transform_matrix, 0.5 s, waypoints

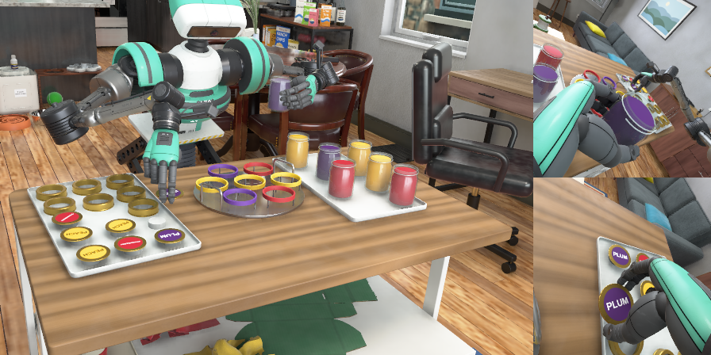R 590 -378 66, 1 -2 -100, 80 -60 2, 61, tips 15 8 125, 23 84 126, 6 83 125, -10 41 64, -21 39 58. L 396 106 203, -37 -90 -23, -92 38 -2, 59, tips 14 -11 124, 20 -84 125, 4 -86 125, -13 -85 121, -28 -81 109. Base. Camera 1612 -965 580, -71 60 -37, 63 77 6
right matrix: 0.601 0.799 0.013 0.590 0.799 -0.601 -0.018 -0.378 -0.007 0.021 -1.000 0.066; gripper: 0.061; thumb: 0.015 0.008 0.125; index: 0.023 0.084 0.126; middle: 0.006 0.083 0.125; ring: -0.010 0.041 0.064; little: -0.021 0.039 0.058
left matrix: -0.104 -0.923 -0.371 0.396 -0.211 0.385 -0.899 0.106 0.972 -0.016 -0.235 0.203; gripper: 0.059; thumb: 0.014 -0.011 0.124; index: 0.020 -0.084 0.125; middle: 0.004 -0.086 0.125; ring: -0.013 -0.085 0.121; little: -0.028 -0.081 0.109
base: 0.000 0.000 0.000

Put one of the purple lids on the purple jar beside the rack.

right matrix: 0.563 0.827 0.010 0.582 0.827 -0.563 -0.008 -0.362 -0.001 0.013 -1.000 0.075; gripper: 0.058; thumb: 0.015 0.010 0.125; index: 0.023 0.083 0.126; middle: 0.006 0.082 0.125
left matrix: -0.123 -0.895 -0.428 0.391 -0.203 0.445 -0.872 0.091 0.971 -0.021 -0.236 0.213; gripper: 0.044; thumb: 0.018 -0.052 0.113; index: 0.021 -0.061 0.122; middle: 0.004 -0.071 0.123; ring: -0.012 -0.079 0.122
